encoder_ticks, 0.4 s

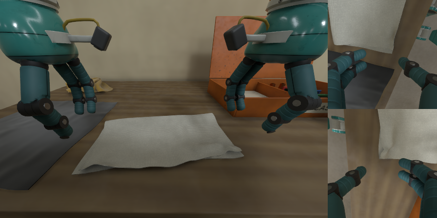R joints 91 67 -70 128 91 -86 71, 377 -163 113, -1 1 -100, 99 17 -1, 55, tips 0 -36 145, 12 35 147, -12 35 146. L joints 84 65 -61 130 -91 92 -86, 364 157 113, -1 -1 -100, -98 -19 1, 54, tips 0 36 146, 12 -35 147, -12 -35 147. Torso joints 447. Base. Head 0 28. Camera 196 0 215, 88 0 -47, 0 -100 0
3088,2816,1252,3499,3081,1072,2854,55,0,-36,145,12,35,147,-12,35,146,3009,2782,1350,3523,1008,3094,1074,54,0,36,146,12,-35,147,-12,-35,147,447,0,0,2048,2049,2367

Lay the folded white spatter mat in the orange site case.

3089,2801,1251,3495,3077,1069,2797,56,0,-37,145,12,36,147,-12,36,146,3013,2767,1348,3488,1004,3097,1115,56,0,37,146,12,-36,147,-12,-35,147,447,0,0,2048,2049,2366
